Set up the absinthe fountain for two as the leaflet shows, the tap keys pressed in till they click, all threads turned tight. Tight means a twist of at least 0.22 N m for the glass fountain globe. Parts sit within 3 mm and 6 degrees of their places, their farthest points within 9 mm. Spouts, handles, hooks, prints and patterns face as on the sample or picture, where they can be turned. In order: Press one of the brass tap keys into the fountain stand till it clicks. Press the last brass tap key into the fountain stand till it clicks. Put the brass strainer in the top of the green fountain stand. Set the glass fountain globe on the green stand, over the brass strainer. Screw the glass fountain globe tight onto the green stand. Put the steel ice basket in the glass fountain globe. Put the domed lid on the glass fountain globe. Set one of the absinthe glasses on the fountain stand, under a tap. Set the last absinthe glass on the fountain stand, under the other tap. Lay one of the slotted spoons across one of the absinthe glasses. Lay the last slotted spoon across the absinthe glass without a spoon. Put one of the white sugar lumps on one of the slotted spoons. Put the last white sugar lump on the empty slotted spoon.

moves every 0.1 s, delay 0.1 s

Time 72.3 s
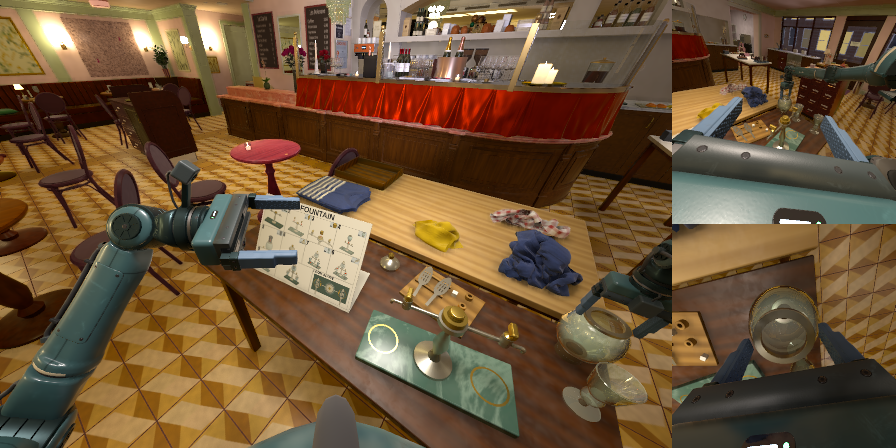C537 R667629327500600500581501441080e627566264 L488554320599507511510512401110e403598265 E500536

R500500500500500500460
R500500500500500500490
R500499500500500500490
R500496500500500500490
R500490500
R500481500
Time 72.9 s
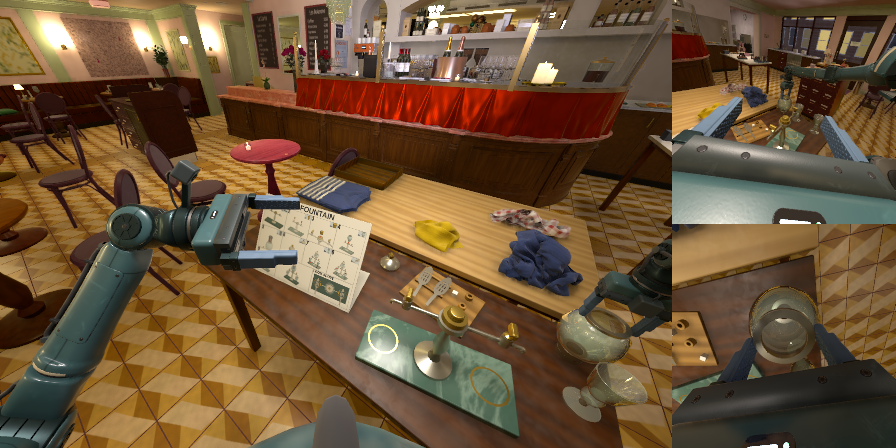C537 R667628327500600500581500441080e628565263 L488554320599507511510512401110e403597265 E500536

R500475500
R500477500
R500484500
R500492500
hold
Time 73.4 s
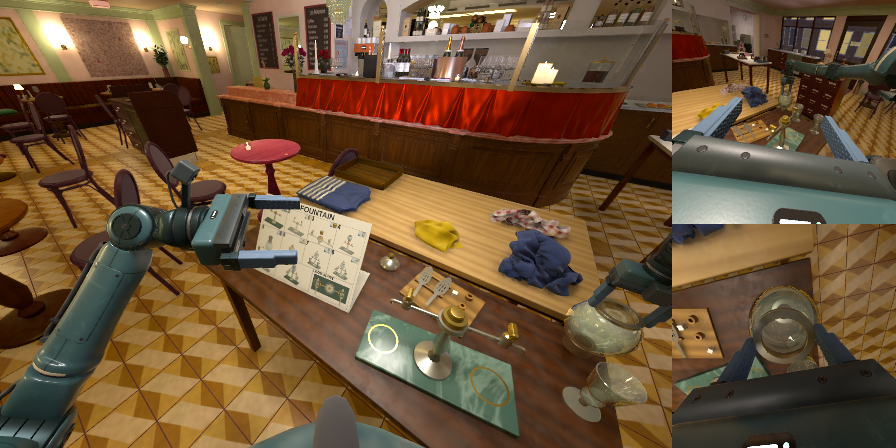C537 R667620327500600500581500441080e629562262 L488554320599507511510512401110e403597265 E500536

hold
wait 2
R499498500e503492500
Re504489500
Re504488500
hold
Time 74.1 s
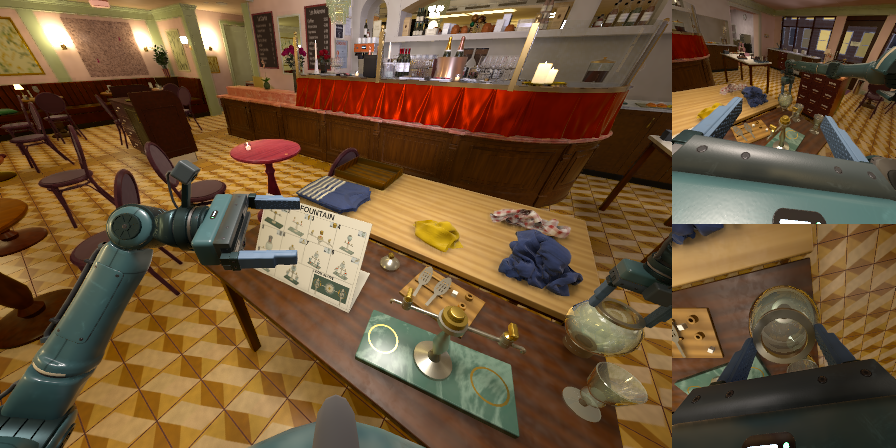C537 R667620327500600500581501441080e630558262 L488554320599507511510512401110e403598265 E500536

Re503489501
hold
Re502490500
Re502489501
Re502489502
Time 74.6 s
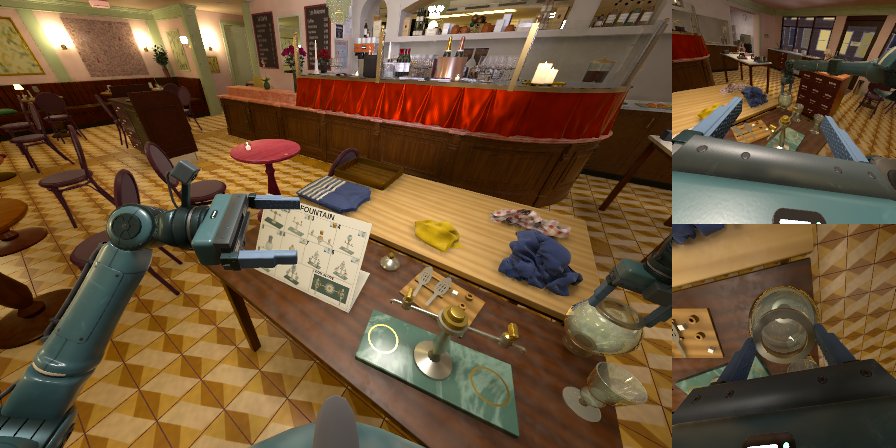C537 R667620327500600500581501441080e631553262 L488554320599507511510512401110e403597265 E500536

Re501491502
Re501491502
hold
R500498499e501494502
R500498499
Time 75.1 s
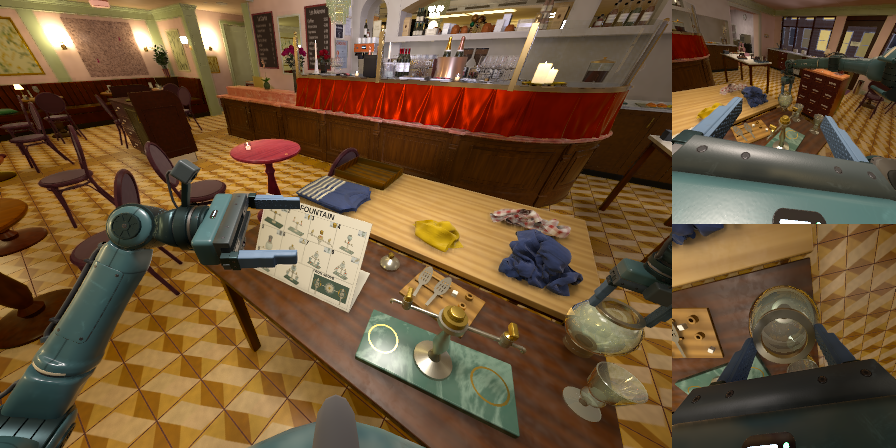C537 R667620327500600500581501441080e632549263 L488554320599507511510512401110e403597265 E500536

hold
hold
hold
R496494503499498500500
R492490506499496500500
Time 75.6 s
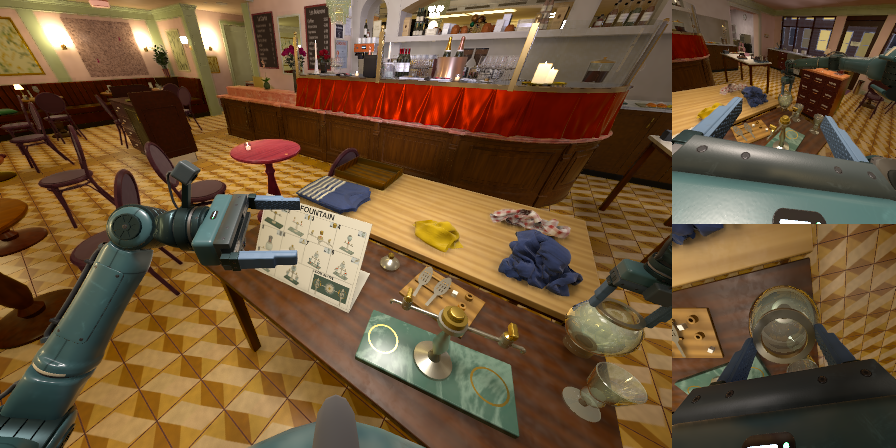C537 R666619328500600499582500443080e631549263 L488554320599507511510512401110e403598265 E500536

R485483512500492500500
R478478516501489500500
R470473518501486500500
R464471518500483501500
R459471516500482501500
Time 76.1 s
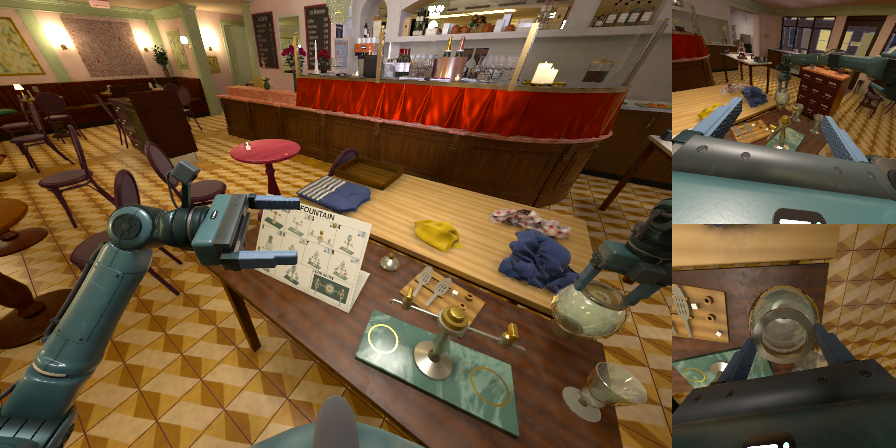C537 R651606336499600500594501465080e631546264 L488554320599507511510512401110e403598265 E500536

R457472512500482500500
R457473508500482500500
R456473506500482501500
R456472504500482501500
R456471503500482500500
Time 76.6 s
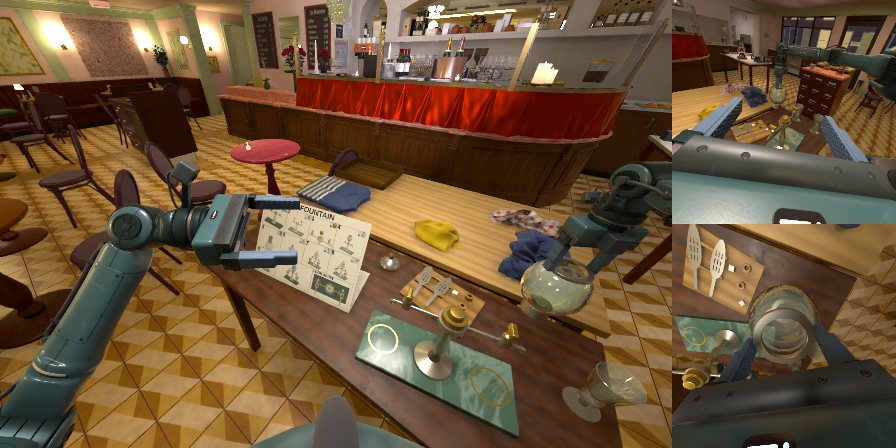C537 R628592340499600500600501499080e631542265 L488554320599507511510512401110e403598265 E500536

R456471500500482500500
R456471498500482500500
R455470496500482500500
R456470494500482501500e495489509
R456470492500482501500e495489508
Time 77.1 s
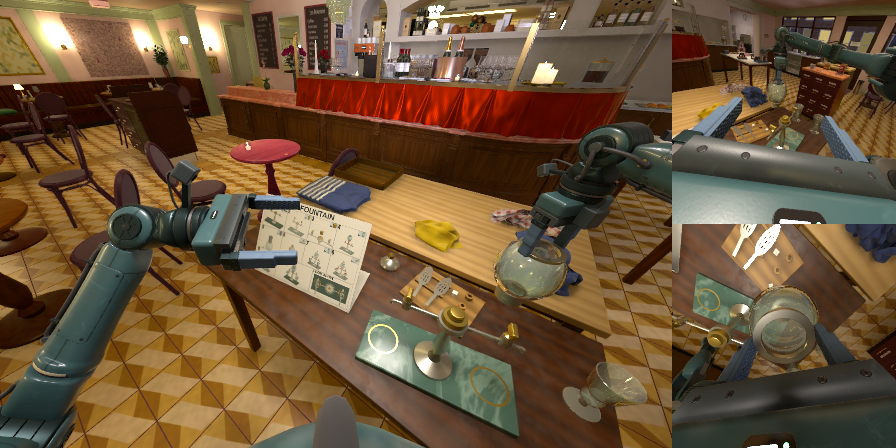C537 R604577338499600499594501533080e629538269 L488554320599507511510512401110e403598265 E500536

R456472489500482500500e494489509
R457474487500482500500
R457476485500482500500
R456480480500482501500
R458486477500483501500
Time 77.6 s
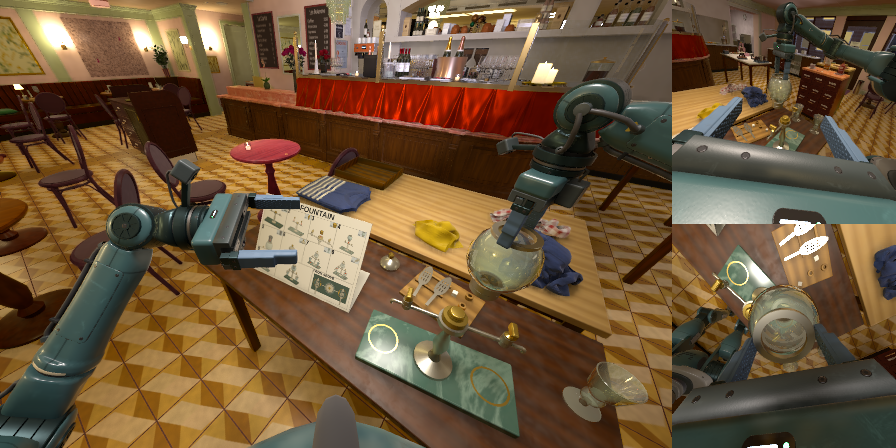C537 R581565329500600500578501562080e626533274 L488554320599507511510512401110e403597265 E500536

R462493476500485500500
R469498477500488500500
R479501483500492500500
R487501490500495501500
R494500496
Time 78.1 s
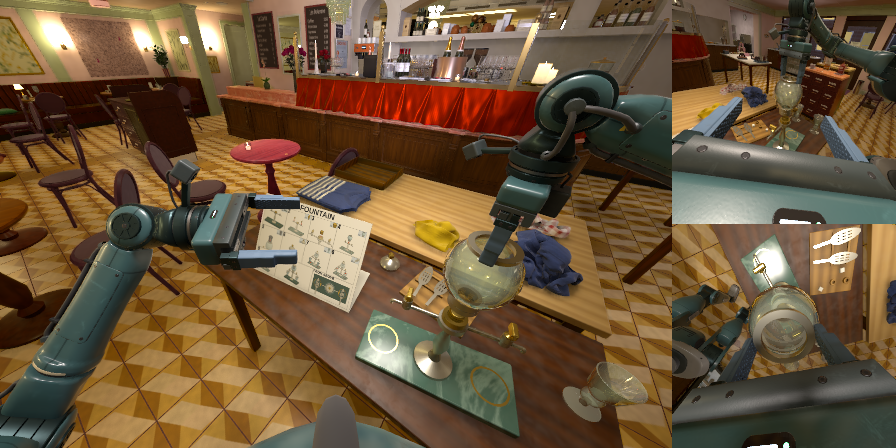C537 R568564321499600500566501575080e624532276 L488554320599507511510512401110e403597265 E500536

R498499499500499500500
hold
hold
R500502499
R500506499
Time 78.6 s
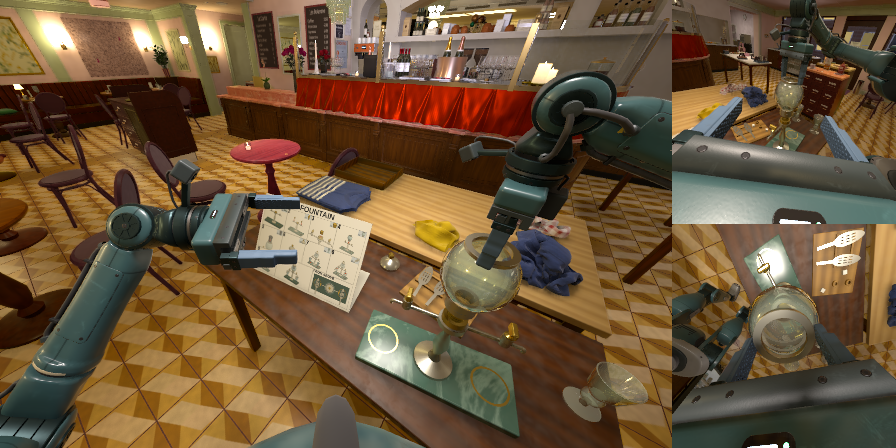C537 R568566320500600500566500575080e624533277 L488554320599507511510512401110e403597265 E500536

R501510499
R500511499
R500510499
R500509499
R500507500
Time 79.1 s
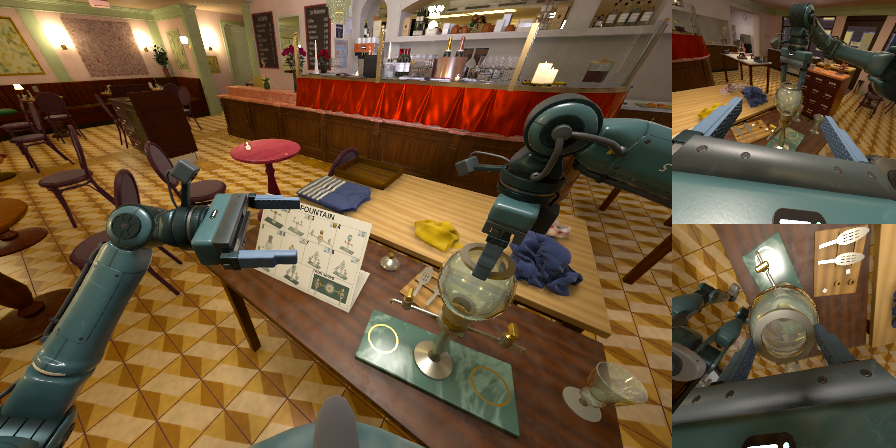C537 R568572320500600500566500575080e625535276 L488554320599507511510512401110e403597265 E500536

R500505500500501500500
R499502501500508500500
R499499501500515500500
R499498500500517500500
R499498498500517500500e500495499
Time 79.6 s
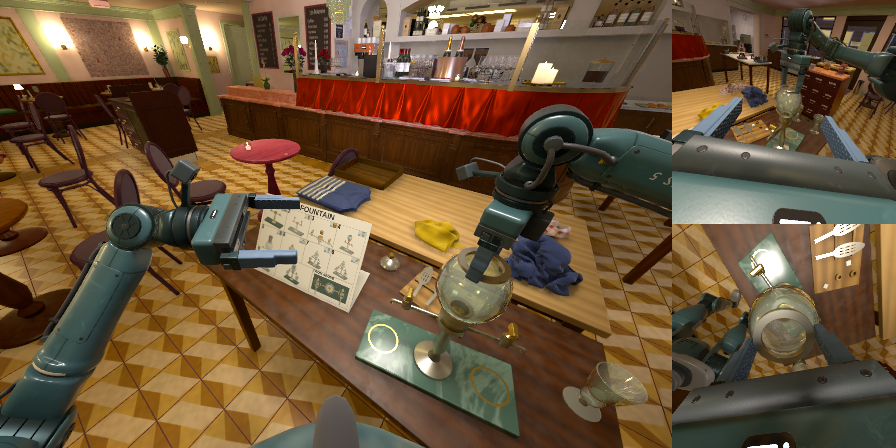C537 R568573320500600500580500560080e625536276 L488554320599507511510512401110e403597265 E500536

R500498498500518500500
R501498498500518500500
R502499499500517500500
R502499501500518500500
R501499502500518500500
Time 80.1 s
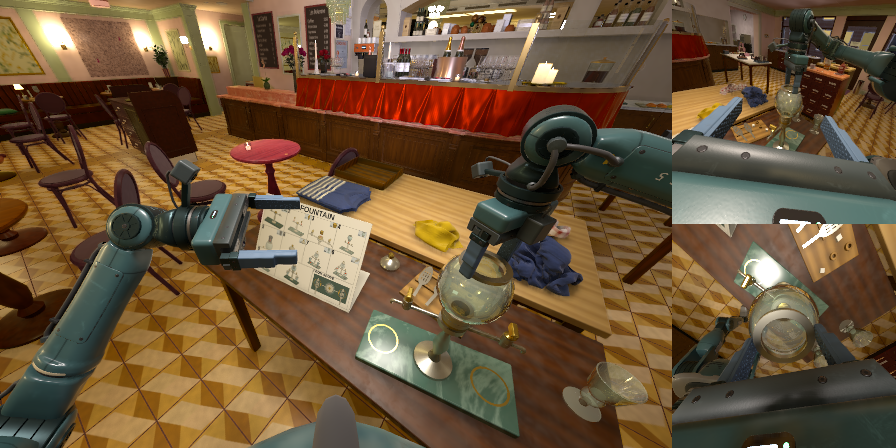C537 R568573320499600500596501530080e625535275 L488554320599507511510512401110e403597265 E500536

R500499502500518499500
R499499501500518499500
R498499501501518499500
R499500500501517499500
R501500499501516500500
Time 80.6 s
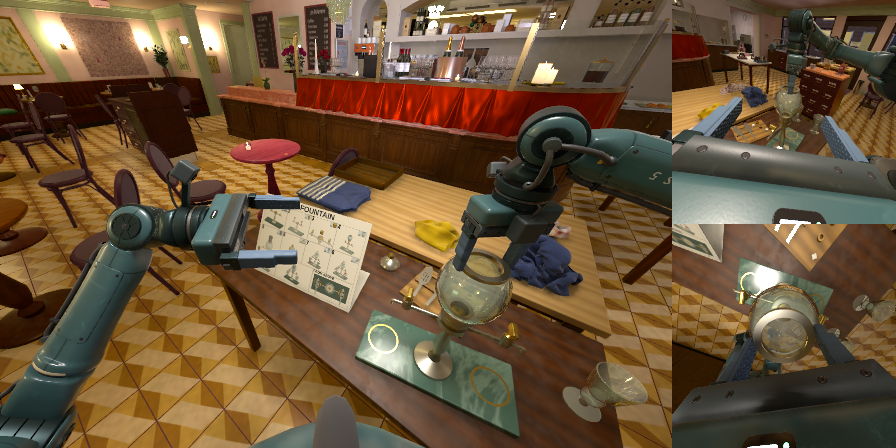C537 R568574321500600500600500500080e625535275 L488554320599507511510512401110e403597265 E500536

R501500499500510500500
hold
hold
R501500499500521500500
R501500499500541500500e501496498
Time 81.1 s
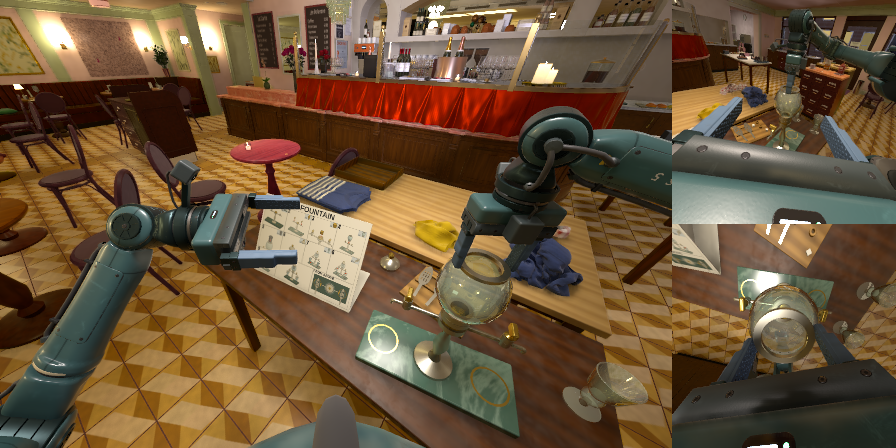C537 R568574321500600500598500479080e625535275 L488554320599507511510512401110e403597265 E500536

R501500499500549500500
R501500499499549500500
R501500499499550500500
R501501499500550500500
R501501499500549500500
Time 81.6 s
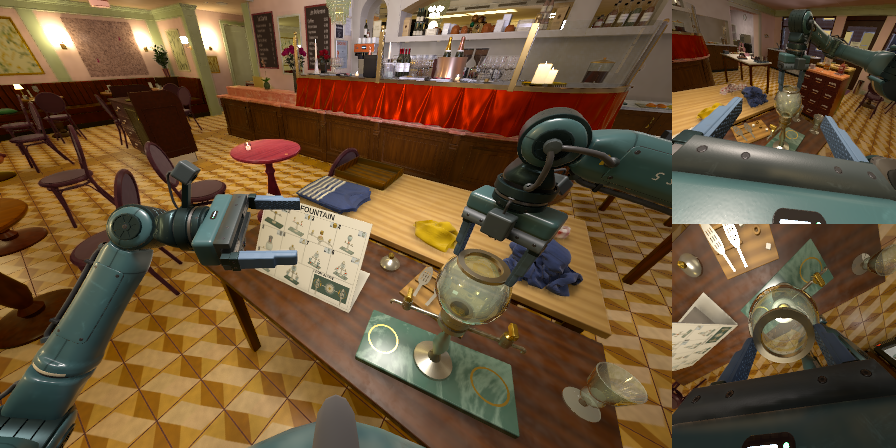C537 R568574321500600500543500410079e625534275 L488554320599507511510512401110e403598265 E500536

R501501499500549500500e501497498
R501501499500549500500
R501502499500546500513
R501502499500530500500
hold
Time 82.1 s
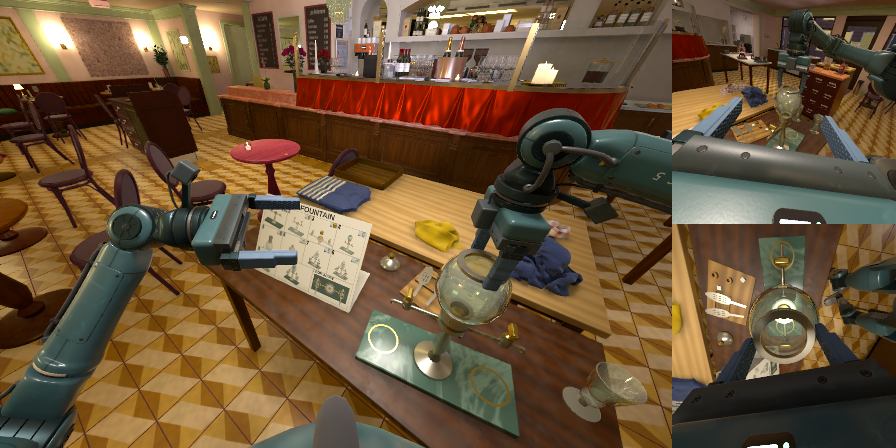C537 R568574320500600500465500406092e625533275 L488554320599507511510512401110e403598265 E500536

R500500500
R500500500500496500500
R500500500500477500500
R500500500500456500500e500500500
R500500500500446500500
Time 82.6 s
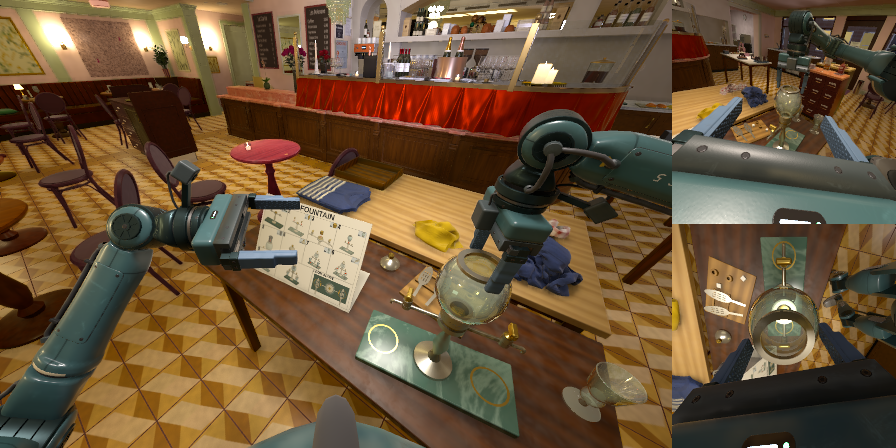C537 R568575320500600500506500400092e625534274 L488554320599507511510512401110e403598265 E500536

R500500500500444500500
R500500500500444500500
R500500500500444500500e499501501
R500500500500444500500
R500500500500445500500
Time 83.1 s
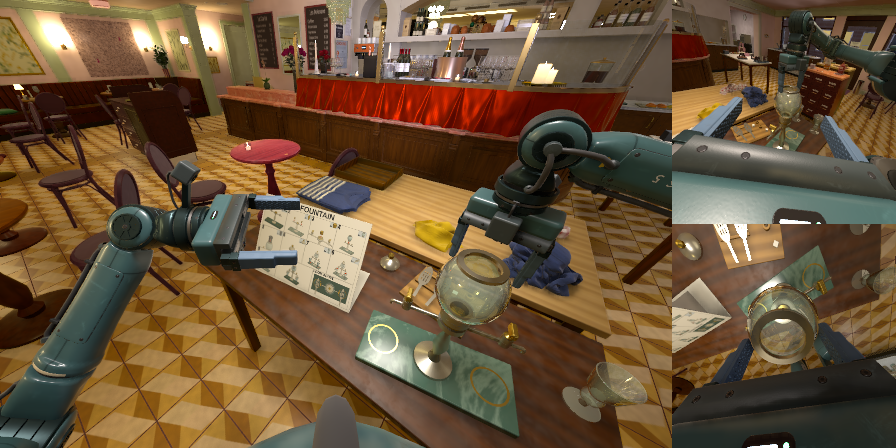C537 R568574320500600500584500446092e625534275 L488554320599507511510512401110e403597265 E500536

R500500500500445500500
R500500500500444500500e499500501
R500500500500444500500
R500500500500444500500
R500500500500445500500
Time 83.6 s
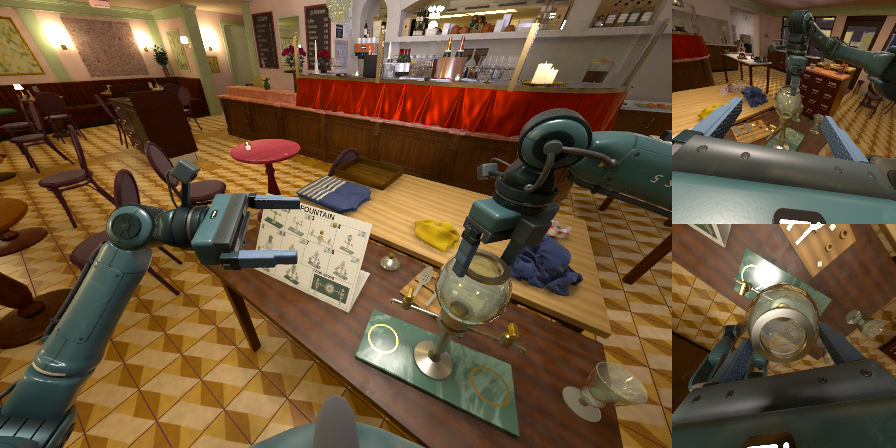C537 R568574320500600500590500544092e625535275 L488554320599507511510512401110e403597265 E500536

R500500500500444500500
R500500500500444500500e500500500
R500500500500444500500
R500500500500445500500
R500500500500445500500
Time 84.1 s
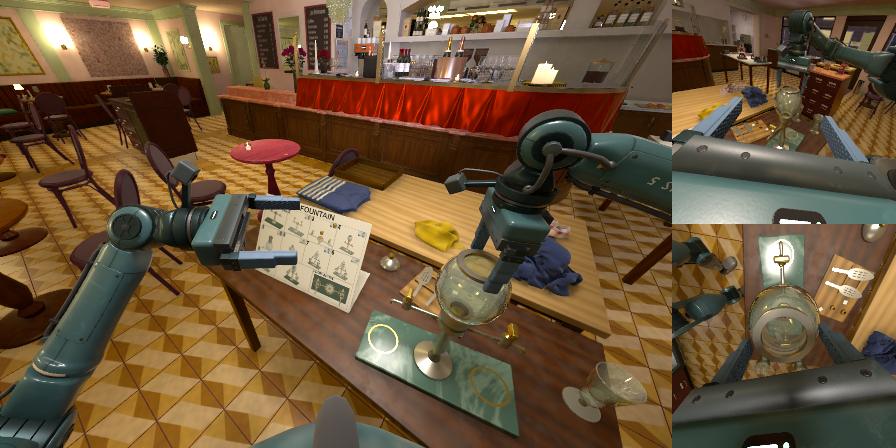C537 R568574320500600500497500600092e625537276 L488554320599507511510512401110e403598265 E500536

R500500500500445500500
R500500500500445500500e500501500
R500500500500444500500
R500500500500444500500
R500500500499444500500e500499500
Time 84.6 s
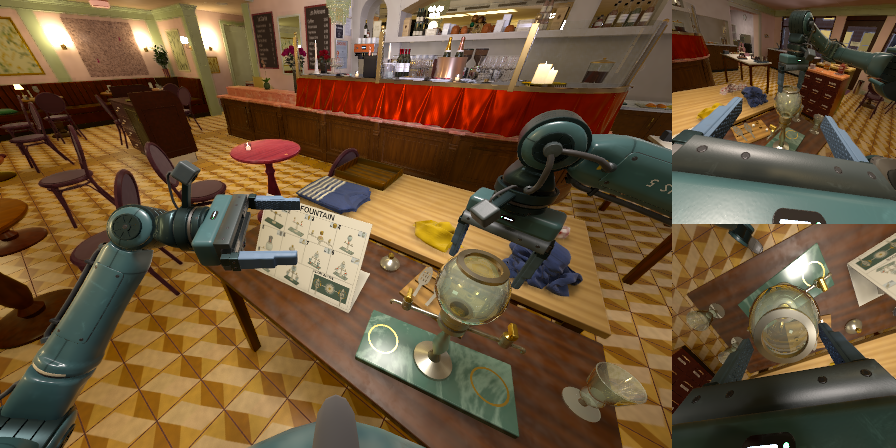C537 R568575320500600500413500549092e625538276 L488554320599507511510512401110e403598265 E500536

R500500500500444500500
R500500500500444500500
R500500500500444500500
R500500500500444500500
R500500500500448500500
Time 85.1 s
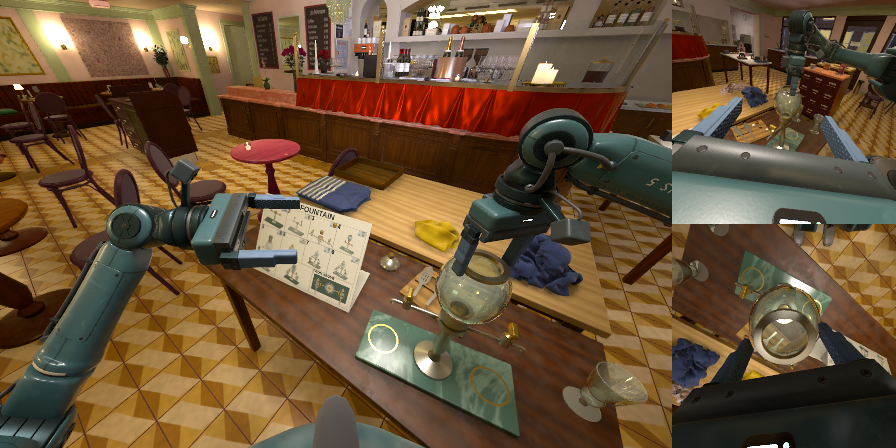C537 R568574320500600500413500450092e625539276 L488554320599507511510512401110e403597265 E500536

R500500500500468500500
R500500500500488500500
hold
R500500500500500500460
R500500500500500500460
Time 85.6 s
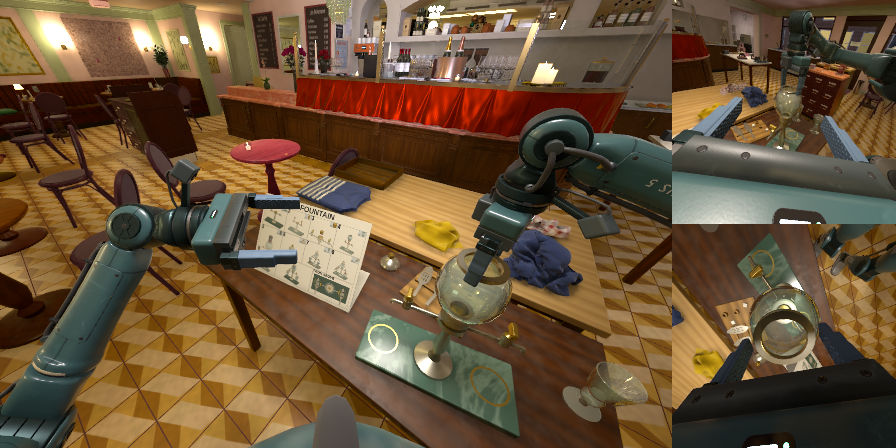C537 R568574320500600500425500434084e625539276 L488554320599507511510512401110e403597265 E500536

R500500500500500500460
R500500500500501500460
R500500500500501500490
R500500500500500500490
R500500500500500500490
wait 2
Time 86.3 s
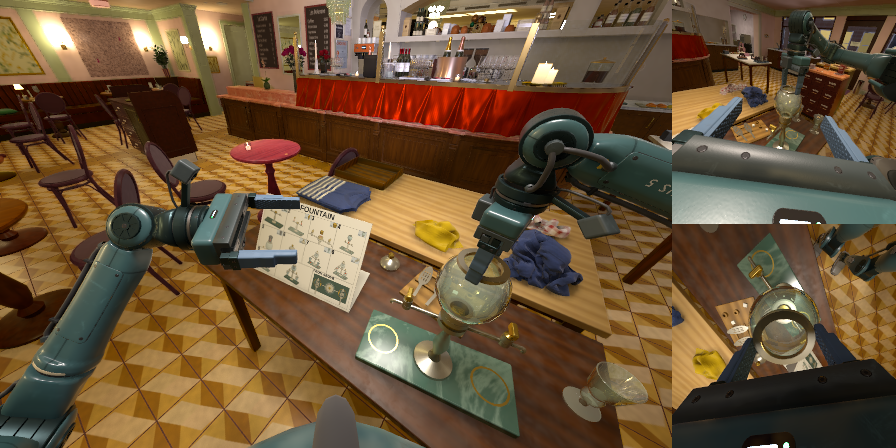C537 R568574320500600500425500434080e625539276 L488554320599507511510512401110e403597265 E500536

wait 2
R500500500500523500500e499495500
R500500500500546500500
R500500500500554500500
R500500501500554500500
R501500501500555500500
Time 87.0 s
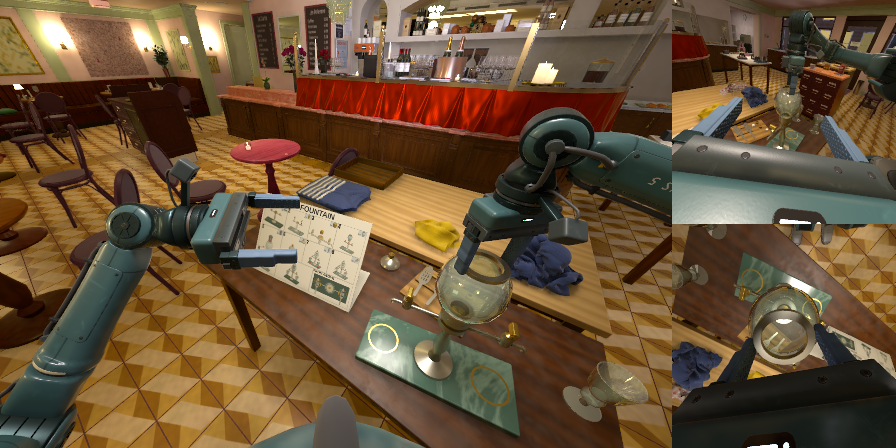C537 R568574320500600500401500512080e625538276 L488554320599507511510512401110e403597266 E500536

R501500501500556500500
R501500501500556500500e500494499
R502500501500555499500
R502500500500555499500
R502500500500555500500
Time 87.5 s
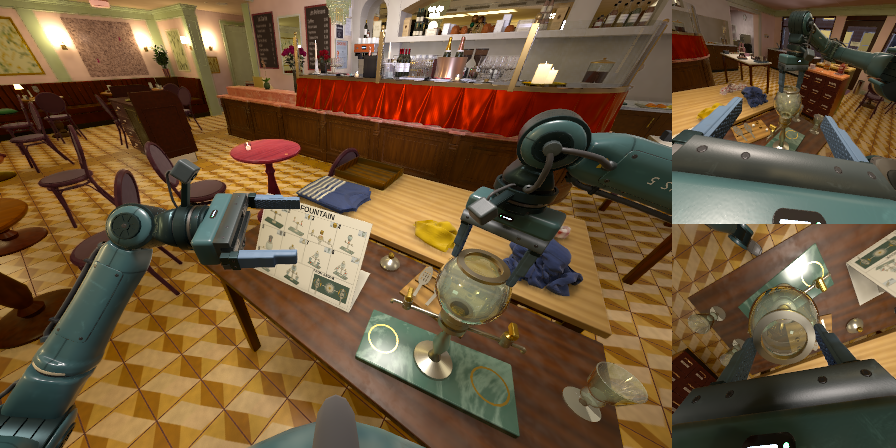C537 R568574320500600500460500592080e625537276 L488554320599507511510512401110e404597265 E500536

R502500500500556500500
R502500500500556500500
R502500499499555499500
R502501499499555499500e500494499
R502501499500555500500
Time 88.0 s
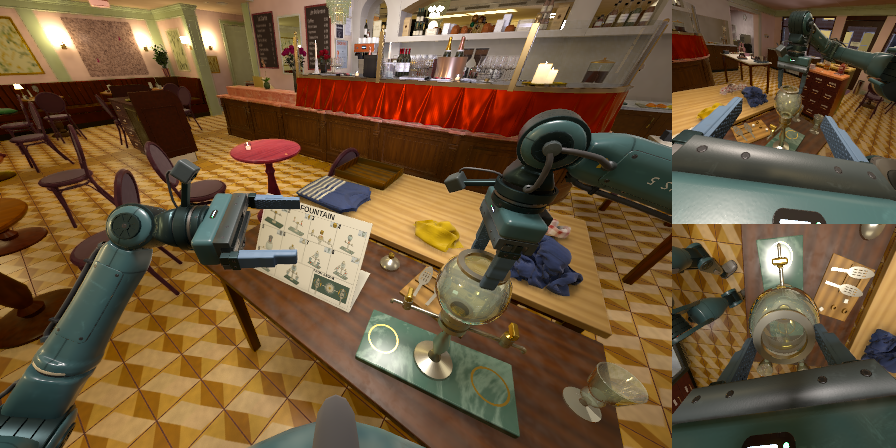C537 R568574321500600500558500581080e625536275 L488554320599507511510512401110e403597265 E500536

R502501499500556500500
R502501499499556500500
R502501498499556500500
R502501498499555500500
R501501498499555500500
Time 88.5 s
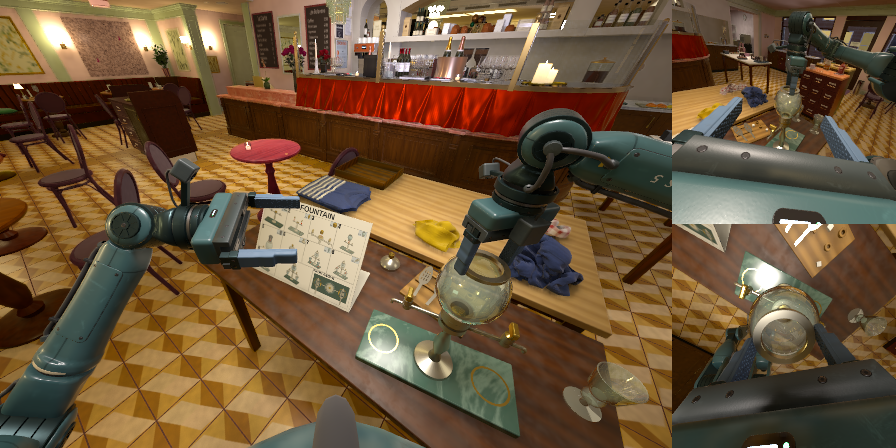C537 R568574321500600501600500491080e625535275 L488554320599507511510512401110e403597265 E500536

R501501498499555500500e500495499
R501501498499555500500
R501501498500555500500
R501501498500555500500
R501501499500555500500
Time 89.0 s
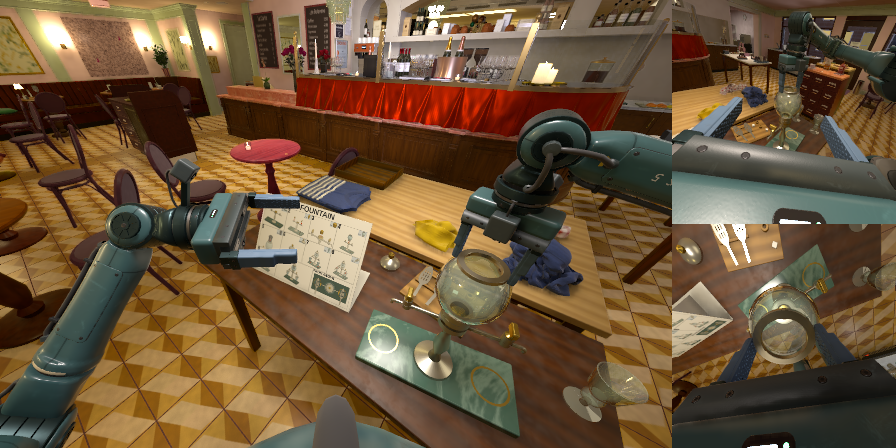C537 R568574321500600500544500410080e625534275 L488554320599507511510512401110e403597265 E500536

R501501499500555500500
R501501499500556500500e501495498
R500501499500551500512
R500501499500532500500
hold
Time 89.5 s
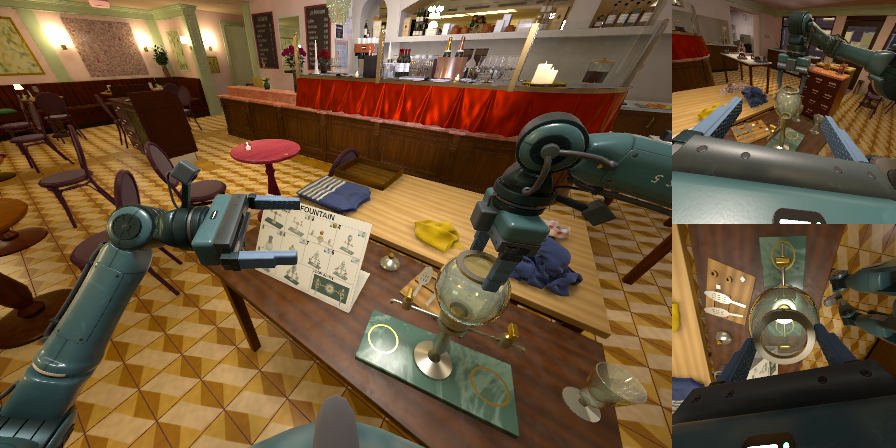C537 R568575320500600500467500406091e625533274 L488554320599507511510512401110e403598265 E500536

hold
R500499500500496500500
R500499500500477500500
R500500500500456500500
R500500500500446500500
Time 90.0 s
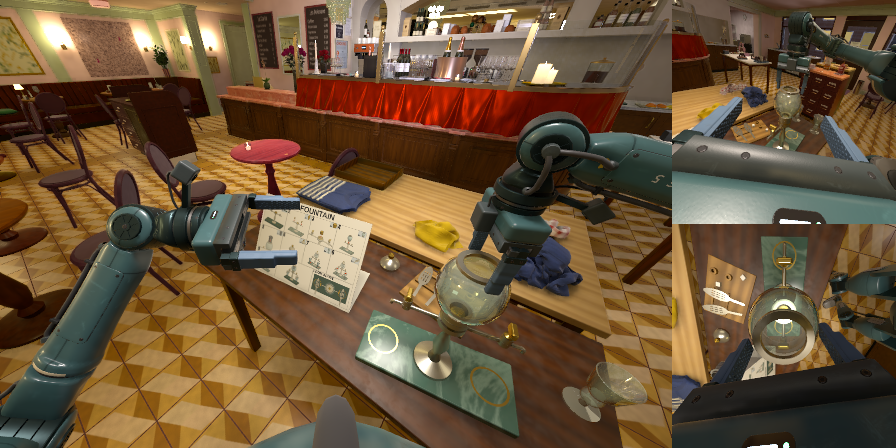C537 R568575320500600500498500400092e625533275 L488554320599507511510512401110e403598265 E500536

R500500500500445500500
R500500500500444500500
R500500500500445500500e500500500
R500501500500445500500
R500500500500445500500
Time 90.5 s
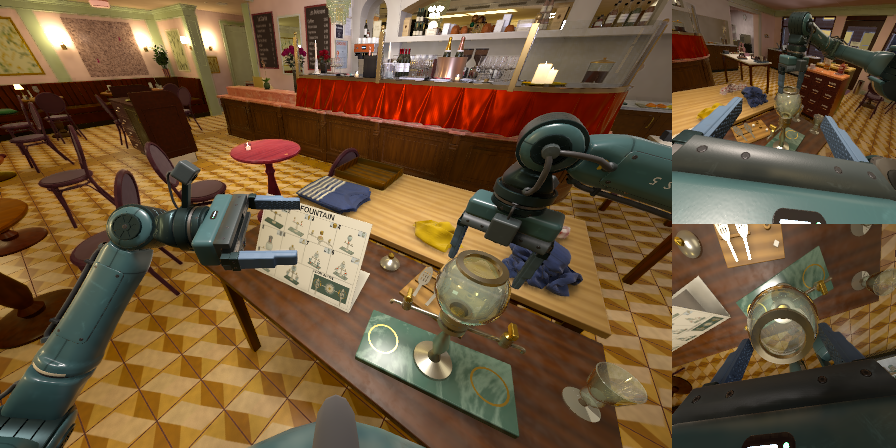C537 R568575320500600500590500456092e625535275 L488554320599507511510512401110e403598265 E500536

R500500500500444500500
R500500500500444500500
R500500500500444500500e500500500
R500500500500445500500
R500500500500444500500
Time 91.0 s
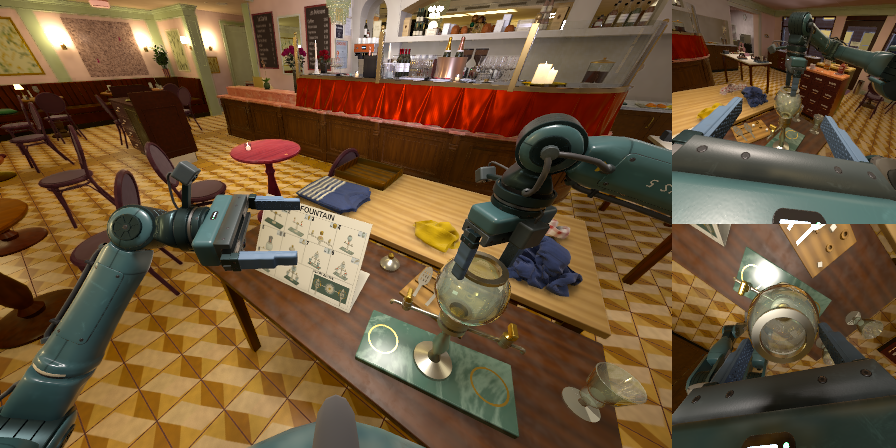C537 R568576320500600500584500555092e625536275 L488555320599507511510512401110e403598265 E500536

R500500500500444500500
R500500500500445500500
R500500500500445500500e500501500
R500500500500444500500
R500500500500444500500
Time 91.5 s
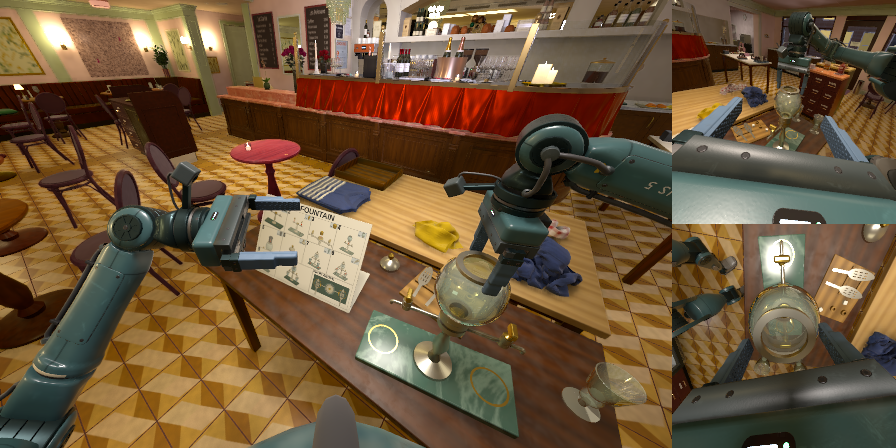C537 R568576320500600500506500600092e625538275 L488555320599507511510512401110e403598265 E500536

R500500500500445500500
R500500500499445500500e500499500
R500500500499445500500
R500500501500444500500
R500500500500444500500
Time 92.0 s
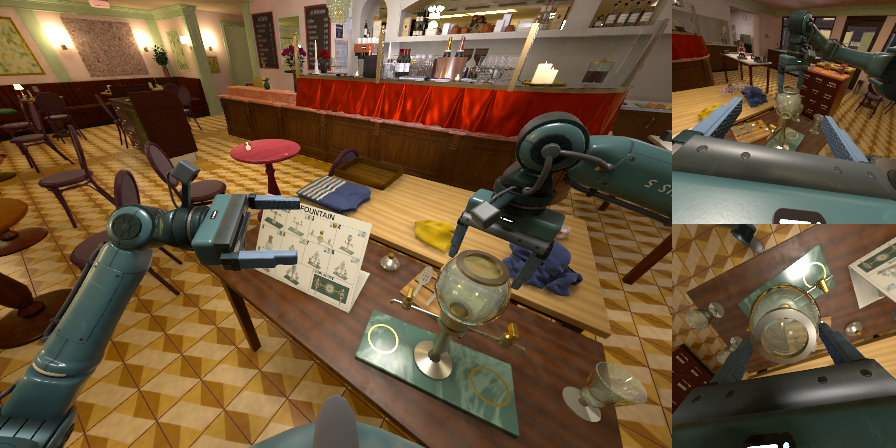C537 R568575320500600500417500556092e625538276 L488554320599507511510512401110e403597265 E500536

R500500500500445500500
R500500500500445500500
R500500500500445500500e501500499
R500500500500444500500
R500500500500448500500
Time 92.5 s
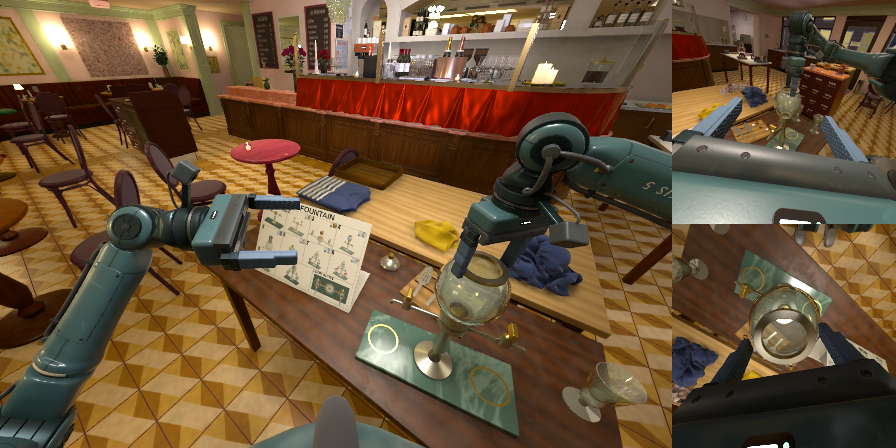C537 R568575320500600500414500448092e625539276 L488554320599507511510512401110e403598265 E500536

R500500500500467500500
hold
R500500500500498500500
R500500500500500500460
R500500500500500500460
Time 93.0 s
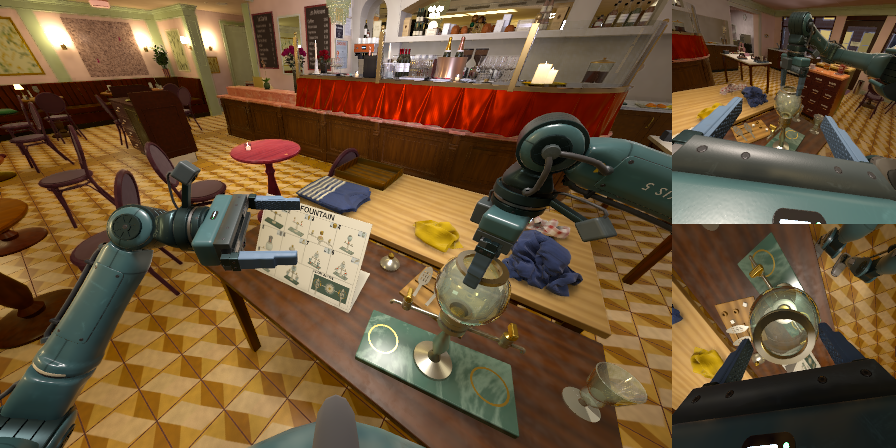C537 R568575320500600500426500433084e625540276 L488554320599507511510512401110e403598265 E500536

R500500500500501500460
R500500500500501500460
R500500500500500500490
R500500500500500500490
R500500500500500500490
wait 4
R500500500500523500500
